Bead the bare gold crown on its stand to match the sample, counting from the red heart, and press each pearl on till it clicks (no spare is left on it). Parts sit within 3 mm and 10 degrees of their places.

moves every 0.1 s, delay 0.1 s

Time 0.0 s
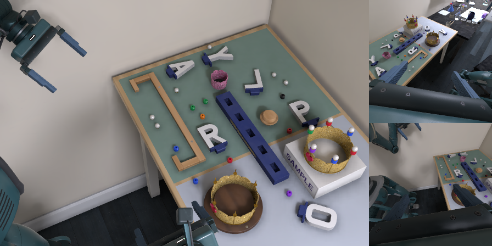C553 R488706347471556577591491541110e464716256 L427707447571562467447517417110e351737457

hold
B503499500
B512497502
B525495504
B537492505
B547490506
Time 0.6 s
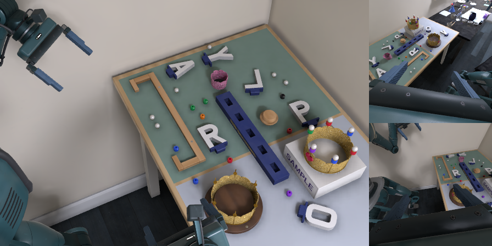C553 R497706350470556577590490542110e474716259 L435707449571562468447517417110e359737459

B555488507
B561487508
B564486509
B564486509
B562486508
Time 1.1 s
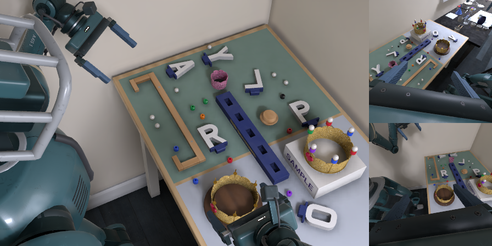C553 R533706359467556576589491545110e509716267 L468707456572562470450517415110e388737463

B558487508
B552488507
B543490506
B532493504
B520496503
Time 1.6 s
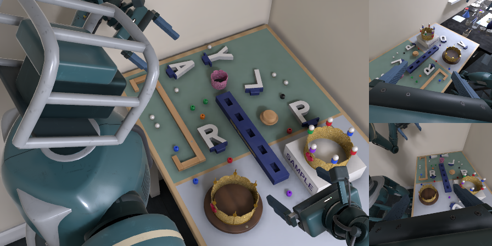C553 R557706366465556575588491547110e537716274 L489707462573562472452517414110e411737467

B509498501
hold
hold
hold
hold
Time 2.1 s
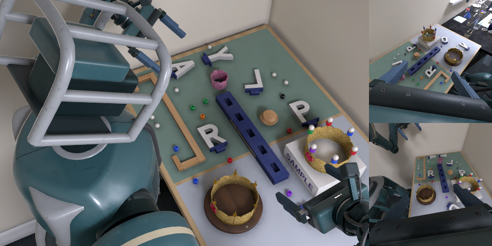C553 R557706366466556575588491547110e539716274 L490707462573562472452517414110e413737468

hold
hold
R502502500500502500500 L502504502500498500497e495500497
R505506501500504500493 L504509504499496500489e491502494
R509511502500508501500 L507517507498493500500e492507487
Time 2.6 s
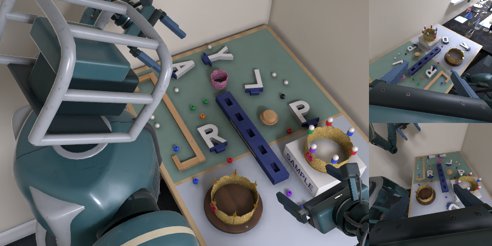C553 R559708367469556577590491543104e538716274 L491709463574562474455516412099e411738466

R514515503500512501488 L511524511498490500488
R518520504499515502500 L516532514497486500500
R520523504499517502493 L518537517496484500485
R521525504499518502500 L518540518496483500500
R522524504500518501493 L518541518496482500484
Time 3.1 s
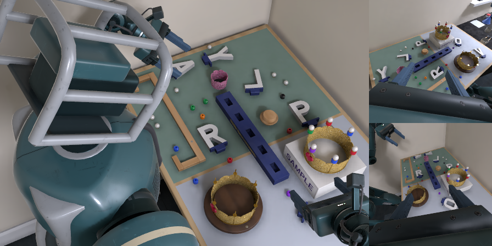C553 R568718368487556582598494519089e533719269 L499726470578561488477511403075e409746453

R522524503500518501500 L518541518496482501500
R522525503499519501492 L518540519496482501484
R522525503499519502500 L518540519497482500500e511514472
R522525503500518502493 L518541519497482500485
R522525502500518502500 L518541518496482500500
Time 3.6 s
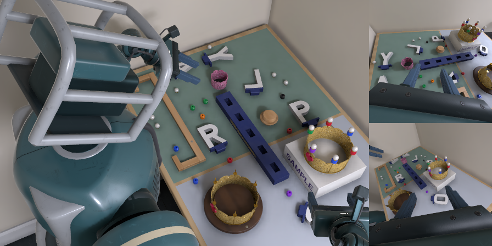C553 R581732370516557581598497483067e529722268 L509750481577562512512503401038e412753439

R522525502499519501493 L517541517496483500494
R522525502499519501500 L514541514497488500500
R522524502499518502492 L511540511499493500500
R521525502499518502500 L507537507
R520525501499518501495 L504534504500498500500
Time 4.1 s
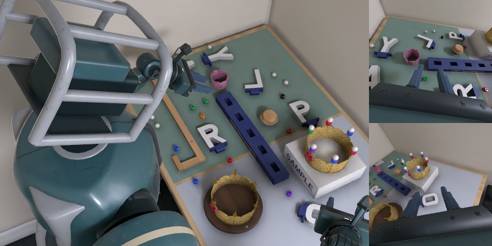C553 R591744371537559572589499454052e527729272 L515769486575563521527500404035e417756430

R518522500500517501500 L502525501e502501491
R516518500500514501500 L500515500e502501494
R512513500500510501500 L500507500
R507509500499506501500
L500500500
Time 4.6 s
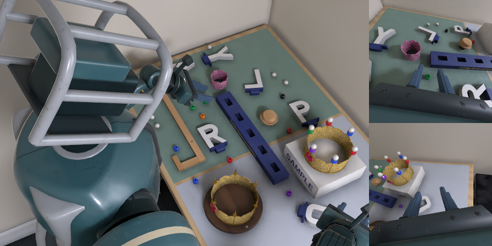C553 R598753371551560561577500436047e525735279 L516777486575563522528500404035e418757427

R501501500500501500500
hold
hold
L499504500
L499509500
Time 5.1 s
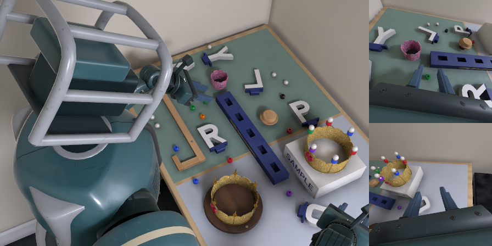C553 R598753371552560561576500435047e525736279 L515777486575563522528500404035e418757427

L499514500
L499515500
L499513500
L499510500
L500506500
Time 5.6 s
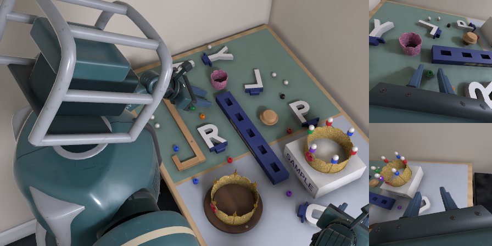C553 R598753371552560561576500435047e525736279 L515784487575563522528500404035e416756426

hold
hold
L500499500500500500465
hold
L500500500
hold
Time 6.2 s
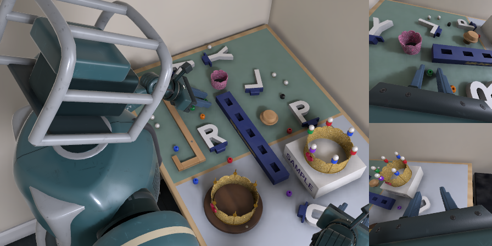C553 R598753371552560561576500435047e525736279 L515784486575563522528500404016e417757426

hold
hold
L500499500
L500495500
L500489499
L500480491500502500500
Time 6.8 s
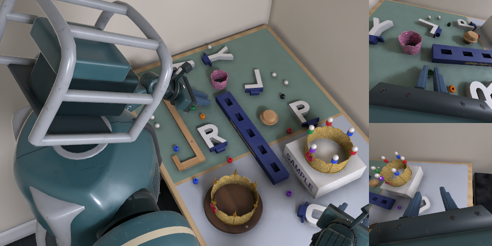C553 R598753371552560561576500435047e525736279 L515783486575563522528500404014e417756426

L501475480500504500500
L503477464500509500500
L504482451500514500500e489497492
L504484445500517500500e488497494
L503485443499519500500e488497497
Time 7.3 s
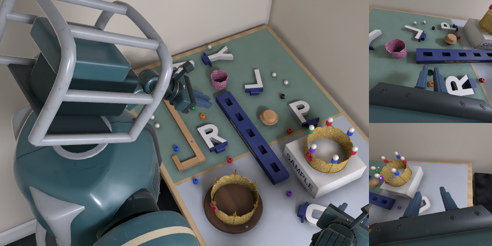C553 R598753371552560561576500435047e525736279 L516771467577563508510501400014e412755424

L503485443499519500500
L503485444500518500500
L503485444500518500500
L503485444500518500500
L502485444499519500500
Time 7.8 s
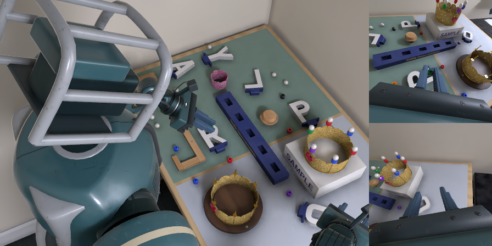C553 R598753371552560561576500435047e525736279 L517764440576563485480500402014e409755424

L502484444499519500500e509503501
L502484445500518499500
L502485446500517499500
L501488451500515500500
L501492460499512500500
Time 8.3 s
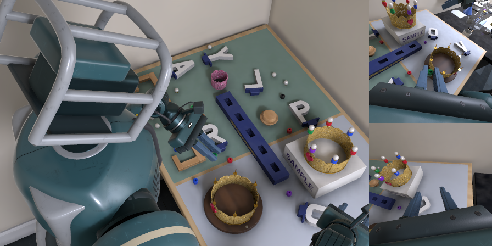C553 R598753371552560561576500435047e525736279 L518756408567563460448501415014e415756424

L501501476499507500500
L500508490
L500507498
L500503500
hold
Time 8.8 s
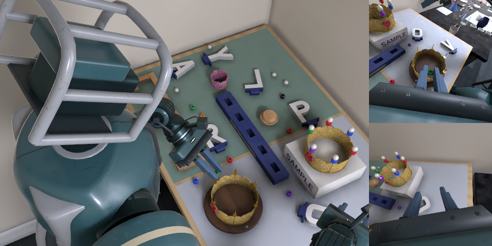C553 R598753371552560561576500435047e525736279 L518757402564563455443500418014e416756423

hold
L500502500
L500504500
L500505500
L500505501
L500504501e498500496
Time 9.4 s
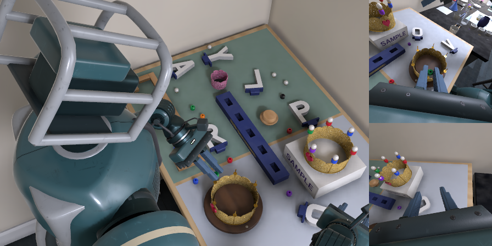C553 R598753371552560561576500435047e525736279 L518759402564563455443500418014e415756423

L500504500
L500504499
L500504500
L500504500
L500504500
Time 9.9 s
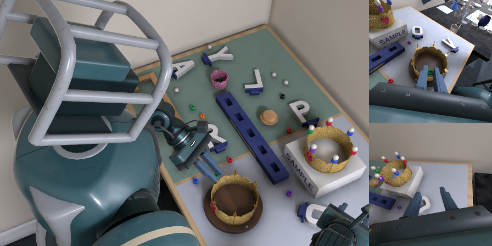C553 R598753371552560561576500435047e525736279 L518761402564563455443500418014e414756422

L500504500
L500505500
L500506500
L500506500
L500506500
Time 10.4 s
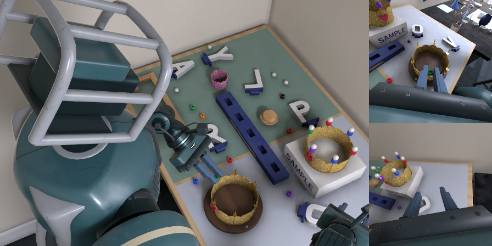C553 R598753371552560561576500435047e525736279 L518764402564562455443500418014e413756422

L500505500
L500504500
L500503500
L500503500
hold
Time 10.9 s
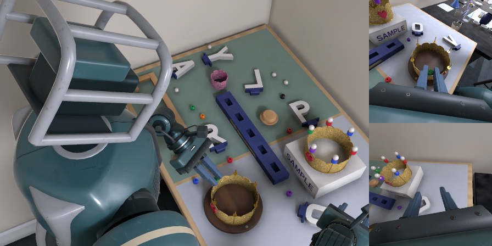C553 R598753371552560561576500435047e525736279 L518766402564563455443500418014e412755422

hold
hold
L500500500501500500516
hold
hold
hold
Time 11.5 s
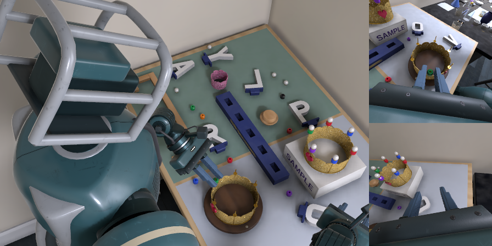C553 R598753371552560561576500435047e525736279 L518766402564563456443500418029e412755422

L500497500
L500492500
L501484503
L503475507
L507477515500503501500
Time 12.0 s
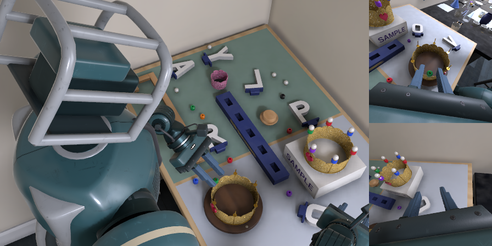C553 R598753371552560561576500435047e525736279 L518761403564563456443500418030e415756423

L512491526501510501500e529503531
L515506534501516501503e530499540
L516513536501518501500e529495542
L516517536501518502500e528492538
L515521534502517501500e526491531
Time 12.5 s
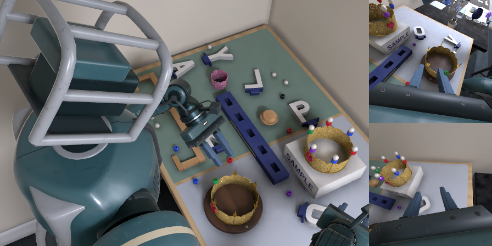C553 R598753371552560561576500435047e525736279 L526761420549565442424500435033e431755442

L512526529502513501500e519493521
L508531520
L505529511
L502522505
L501513501
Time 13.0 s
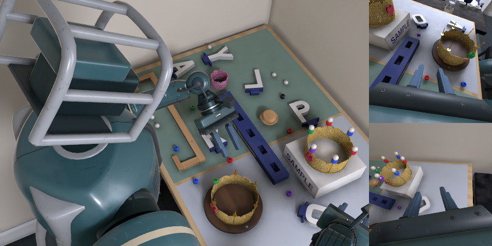C553 R598753371552560561576500435047e525736279 L530774429542566437417500445033e436753447

L500506500
L500502500
hold
hold
L500504500
L499509499
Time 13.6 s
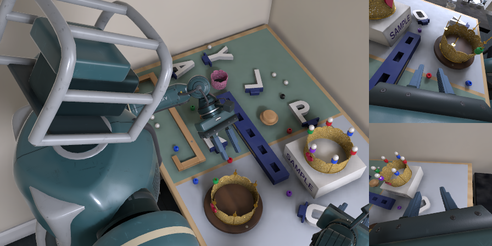C553 R598753371552560561576500435047e525736279 L530776429542566437417500444033e435754447

L499513499
L500515500
L500514500
L500510500
L500505500
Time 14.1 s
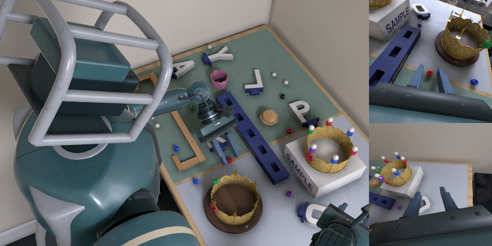C553 R598753371552560561576500435047e525736279 L530784429542566437417500444033e434754446

hold
hold
L500500500500500500466
hold
hold
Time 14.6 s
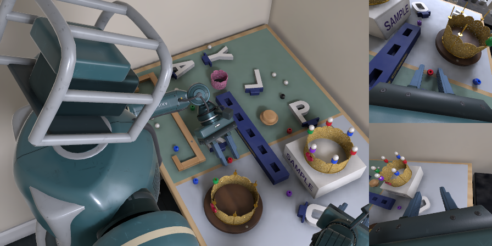C553 R598753371552560561576500435047e525736279 L530784429542566437417500444018e434754446

hold
hold
hold
L500499500
L500494500e501501498
L500488500e502500499
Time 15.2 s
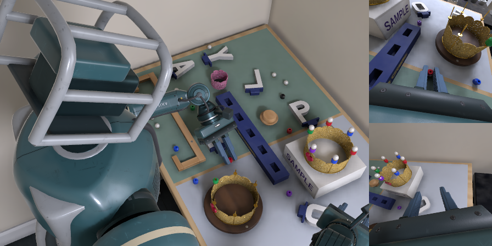C553 R598753371552560561576500435047e525736279 L530783429542566437417500444015e434754446

L500478498e502499502
L501467497e504498506
L502459490e508498505
L504456481e512499501
L507460470499497500500e514502493
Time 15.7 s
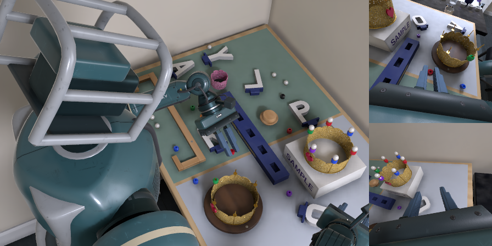C553 R598753371552560561576500435047e525736279 L531766425542566438417500444015e438753447

L510469461499494500500e514505484
L513479454499491499500e512507475
L514487452499490499500e510508470
L513492451499489500500e509507466
L513494451500489500500e509506464
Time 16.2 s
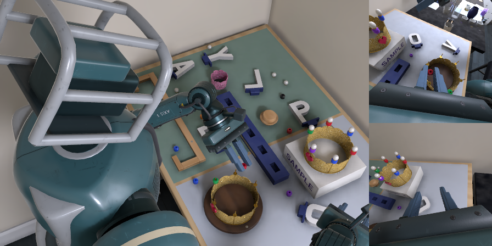C553 R598753371552560561576500435047e525736279 L537756401551566445427500432015e444757434

L512497456500491500500e507504467
L509501465500494499500e504503473
L505506480
L502509492500499500500
L500508499
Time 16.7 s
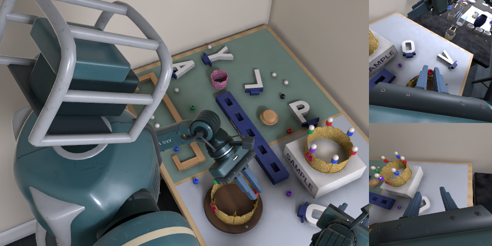C553 R598753371552560561576500435047e525736279 L541758386557566450434500425015e446758423

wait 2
L500500500
hold
L502500498
L504501497
L504501497
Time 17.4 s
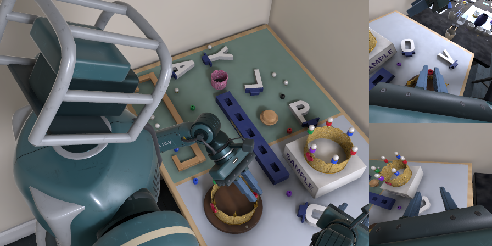C553 R598753371552560561576500435047e525736279 L542758386557566450434500425015e446758422

L504502497
L502503498
L501504499
L500504500
L500504500
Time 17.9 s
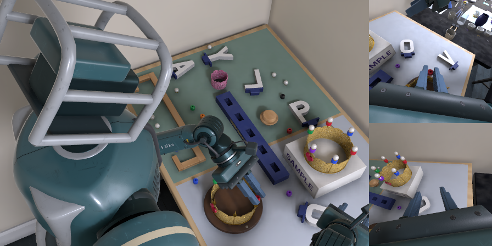C553 R598753371552560561576500435047e525736279 L543760385557566450434500425015e446758422

L500504500
L500504500
L500504500
L500504500
L500505500
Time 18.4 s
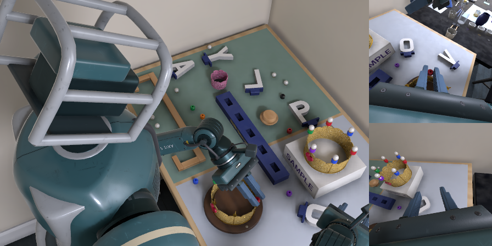C553 R598753371552560561576500435047e525736279 L543762385557566450434500425015e445758422

L500506500
L500506500
L500506500
L500505500
L500505500
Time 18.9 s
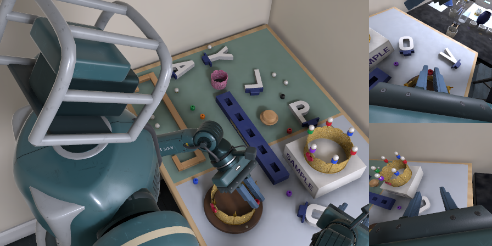C553 R598753371552560561576500435047e525736279 L543765385557566450434500425015e444758422

L500504500
L500503500
hold
hold
hold
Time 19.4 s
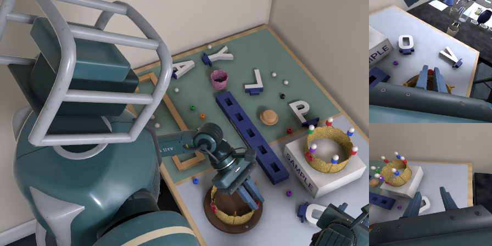C553 R598753371552560561576500435047e525736279 L543766385557566450434500425015e443758422

L500500500500500500515
hold
hold
hold
L500497500
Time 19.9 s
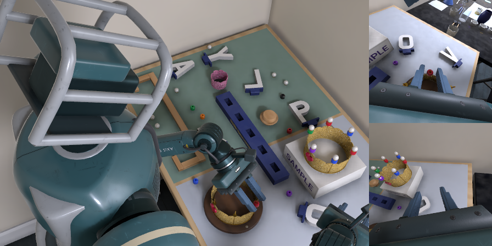C553 R598753371552560561576500435047e525736279 L543766385557566450434500425030e443758422

L500491500
L501482503
L504472508e515497501
L510473521500498501500e520496505
L518487537501494502500e520495512
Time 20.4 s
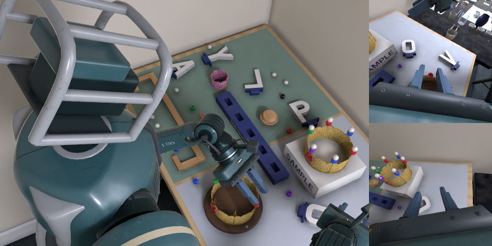C553 R598753371552560561576500435047e525736279 L546756391557566452436500424030e449757423

L524501548502491503503e518495517
L526507552502489504500e517494517
L525509553502489505500e517493516
L525509552502489504500e517492515
L525510552503488504500e518491516
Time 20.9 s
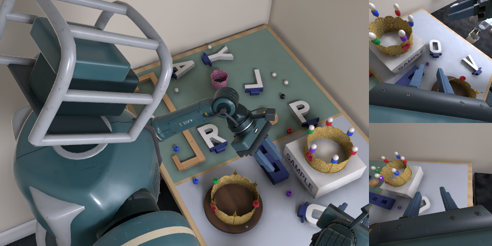C553 R598753371552560561576500435047e525736279 L558759415560571464450498414033e459754432

L525510552503488504500e519489516
L525510553503489504500e520488516
L525509552503489504500e519485522
L524511550502489504503e517482527
L523513549502490504500e517481524
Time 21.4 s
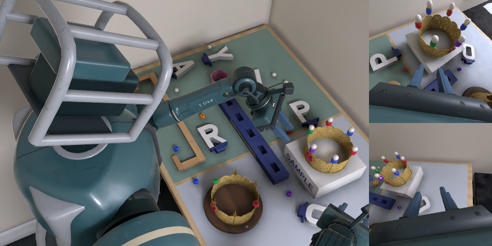C553 R598753371552560561576500435047e525736279 L571764442560577479468499405036e469746443

L519519541502493503500e512484522
L513527527501496501500e506490515
L507529515
L503523505
L500514501
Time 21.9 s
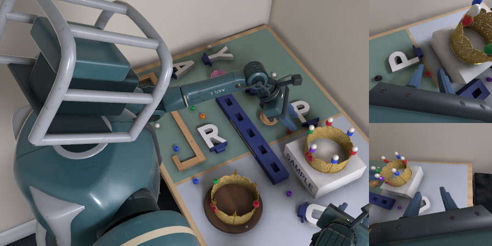C553 R598753371552560561576500435047e525736279 L578776456559579484475499403036e473742449

hold
hold
hold
hold
L500504500
L500509500
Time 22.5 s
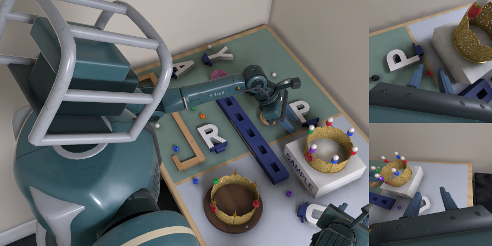C553 R598753371552560561576500435047e525736279 L578778456559579485475500403036e472742449

L500513500
L500514500
L500513500
L500510500
hold
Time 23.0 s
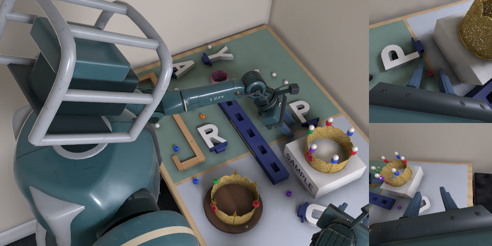C553 R598753371552560561576500435047e525736279 L577784456559579485475500403036e472742448

hold
L500500499
L500500500500500500464
L500500500
hold
hold
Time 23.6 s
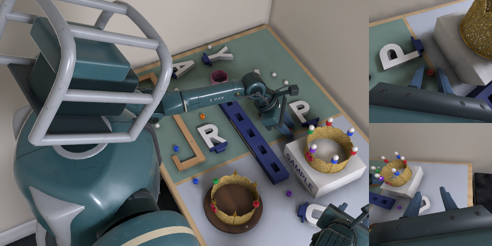C553 R598753371552560561576500435047e525736279 L577785456559579484475500403022e472743448

hold
hold
L500497500
L500492500
L498483498
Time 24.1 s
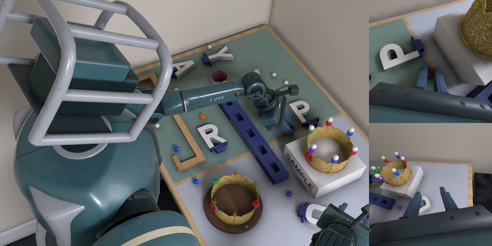C553 R598753371552560561576500435047e525736279 L577783456559579485475500403015e472742448

L494474495
L486470486500502500500e490506500
L476473475500504500500e482511497
L469478466500507500500e477514496
L465482463500508500500e475513497
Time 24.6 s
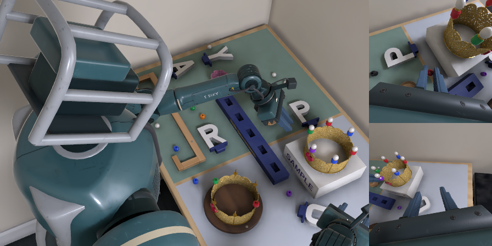C553 R598753371551560561576500435047e525736279 L568770446559579482470500405015e464746448

L463485461500509501500e475512496
L463486461499510501500e477510496
L463486461499510500500e478508496
L463485461499509500500e480507496
L463485461500509501500e482506495
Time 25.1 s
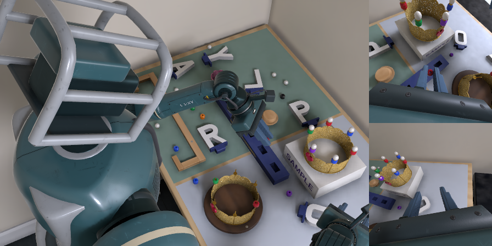C553 R598753371552560561576500435047e525736279 L551762429556579474457500410015e452752446

L464485461500509501500e484505495
L466488464500509500500e486505494
L470491469499507500500
L479498477499505500500
L490506488
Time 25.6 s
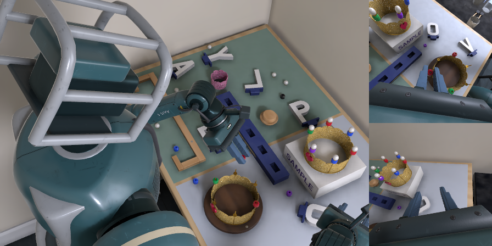C553 R598753371551560561576500435047e525736279 L533756411551579466444500417015e444754443

L497508496
L499505500
hold
hold
hold
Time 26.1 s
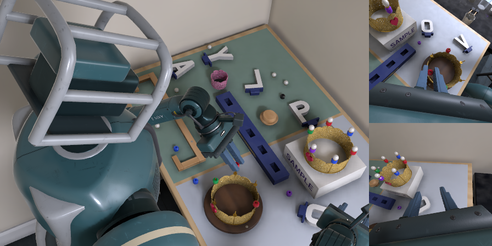C553 R598753371552560561576500435047e525736279 L532758409551579465443500418015e442755443

L501501500
L501502500
L500503500
L500504500
L500505500
L500505500
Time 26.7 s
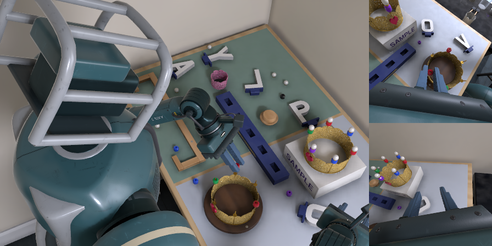C553 R598753371552560561576500435047e525736279 L532760409551579465443500418015e442755443

L500504500
L500503500
L500504500
L500504500
L500505500
